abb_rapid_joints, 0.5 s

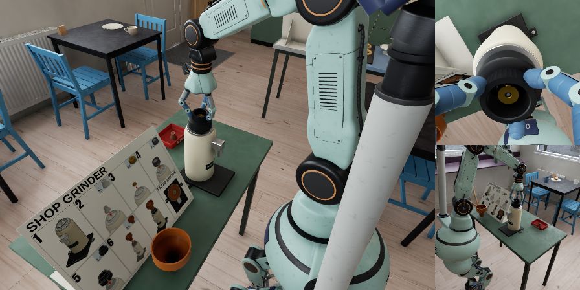R joints 16 3 110 3 59 129, 381 -106 282, 0 0 -100, -83 -56 0, 48, tips 0 -32 145, 32 8 145, -20 24 145. Torso joints 259. Base. Camera 35 508 742, 32 -70 -64, -89 -46 6
MoveAbsJ [15.9,3.0,110.2,2.9,58.6,129.0], vmax, fine, tool0;
g_MoveTo 47.9;
Set_thumb [0.0,-31.5,144.9];
Set_index [31.9,8.1,145.0];
Set_middle [-20.1,24.2,144.6];
Set_torso [258.6];
Set_base [0.0,0.0,0.0];

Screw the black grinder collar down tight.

MoveAbsJ [15.4,1.7,108.7,2.1,61.2,128.0], vmax, fine, tool0;
g_MoveTo 77.8;
Set_thumb [0.0,-52.1,146.3];
Set_index [47.8,20.6,146.4];
Set_middle [-40.4,32.5,146.3];
